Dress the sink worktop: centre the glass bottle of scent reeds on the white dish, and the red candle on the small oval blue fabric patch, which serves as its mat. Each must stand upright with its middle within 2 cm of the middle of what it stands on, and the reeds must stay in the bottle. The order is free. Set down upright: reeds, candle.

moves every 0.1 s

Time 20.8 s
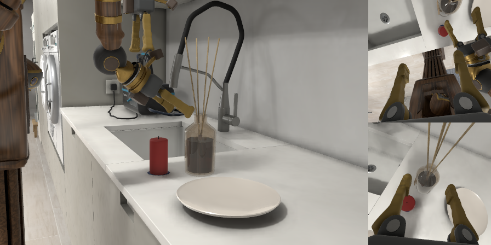C510 R498527479571557542551500414077e451426424 L471492500500600500541500409100e396421522

R515505509
R525508515
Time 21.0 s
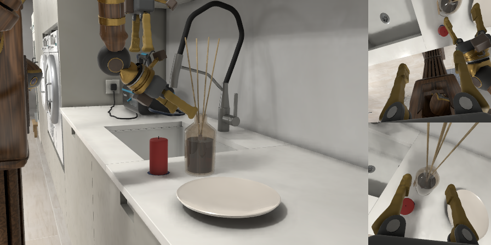C510 R501528480571557542551500414077e452427425 L471492500500600500541500409100e396421522

R529510518
R529511518
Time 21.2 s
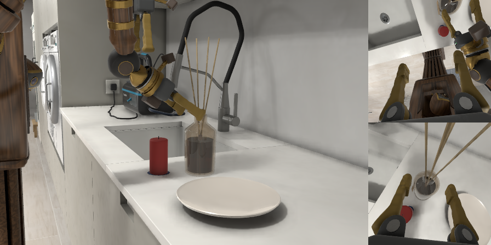C510 R506530483571557542551500414077e454429427 L471492500500600500541500409100e396421522

R525509516
R519507512
